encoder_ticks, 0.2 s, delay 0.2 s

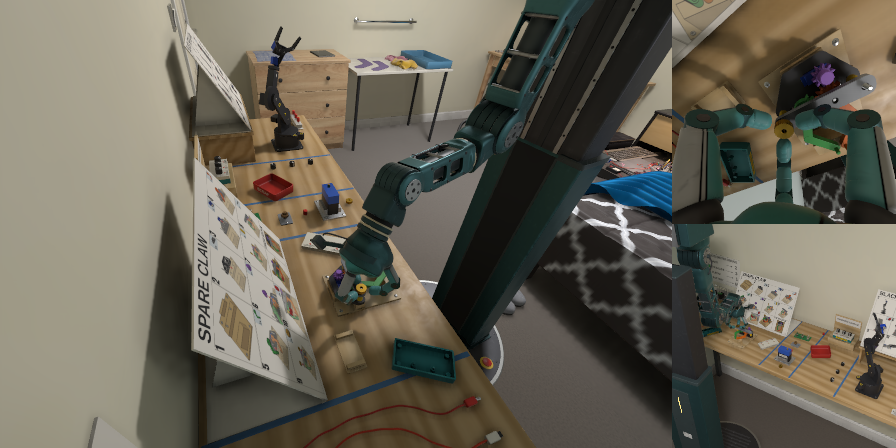R joints -9 7 80 11 -48 163, 475 75 54, 0 0 -100, -93 -36 0, 31, tips 0 -24 136, 20 12 136, -21 12 136. Torso joints 835. Base. Camera 724 394 565, -38 -67 -64, -89 46 5
1950,2123,2959,2170,1504,3907,31,0,-24,136,20,12,136,-21,12,136,835,0,0,2048

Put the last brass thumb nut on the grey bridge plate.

1950,2122,2964,2170,1500,3908,34,0,-26,136,22,12,136,-22,13,136,835,0,0,2048
